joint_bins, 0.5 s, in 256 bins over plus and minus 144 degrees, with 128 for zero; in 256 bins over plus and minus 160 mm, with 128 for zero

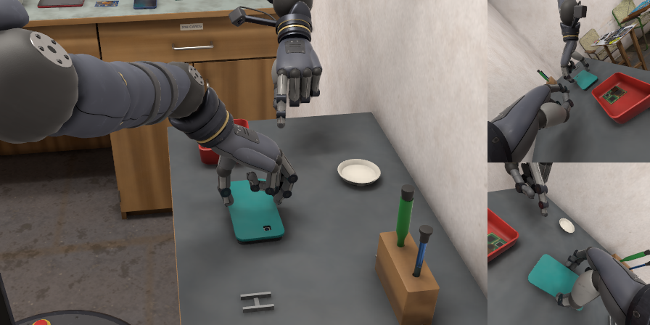R joints 52 36 -101 101 10 -55 83, 467 -97 914, 0 0 -100, 97 24 0, 58, tips 15 10 124, 24 83 125, 6 83 125, -10 40 66, -22 39 60. L joints 57 36 -96 65 -29 41 74, 515 100 939, 2 -34 -94, -7 94 -34, 0, tips 32 -78 94, 29 -110 121, 5 -40 64, -10 -37 59, -22 -38 55. Torso joints 920. Base. Camera 509 -868 1489, -6 83 -56, 100 7 -1

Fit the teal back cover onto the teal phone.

128 128 128 128 128 128 128 99 128 135 127 128 122 127 128 122 127 128 128 128 129 128 127 128 128 128 128 128 128 128 0 128 128 128 128 128 128 128 128 128 128 128 128 128 128 128 128 128 128 128
